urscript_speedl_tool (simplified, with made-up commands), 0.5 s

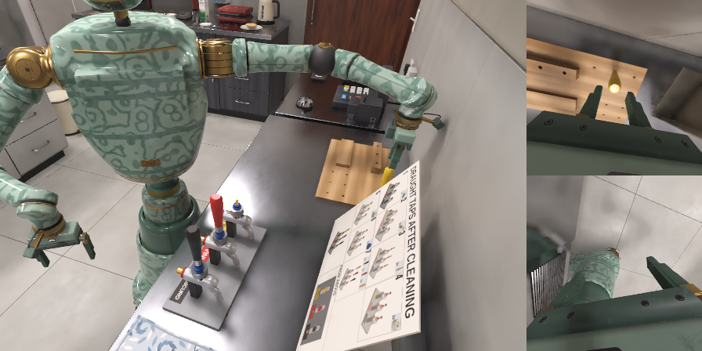R -538 738 547, 0 100 0, -97 0 -24, 110. L 405 523 762, -2 100 1, -29 0 -96, 42. Base. Camera 1561, 1 61 79, 100 -2 0

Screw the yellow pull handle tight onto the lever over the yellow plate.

right: speedl(in_tool([0.000, 0.000, 0.000, 0.00, 0.00, 0.00]), a=5)
right: rq_move(0)
left: speedl(in_tool([0.002, -0.001, 0.018, 0.00, 0.00, 0.00]), a=5)
left: rq_move(157)
set_base([0.000, 0.000, 0.000])
